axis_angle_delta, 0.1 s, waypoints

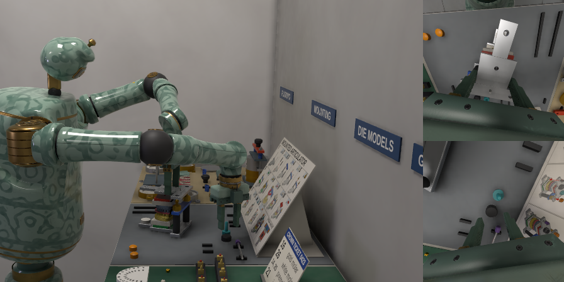R 602 -81 905, 0 1 -100, 88 48 1, 43. L 430 9 990, -1 0 -100, 30 95 0, 68. Base. Camera 441 -1476 1426, 7 98 -19, 100 -7 3

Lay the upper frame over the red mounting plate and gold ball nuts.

right position: 0.0 0.0 0.0; rotation: -0.01 -0.03 -1.00 0.2; gripper: 4.2
left position: 0.0 0.0 -0.8; rotation: 0.00 -0.05 1.00 1.0; gripper: 5.9
base: 0.0 0.0 0.0
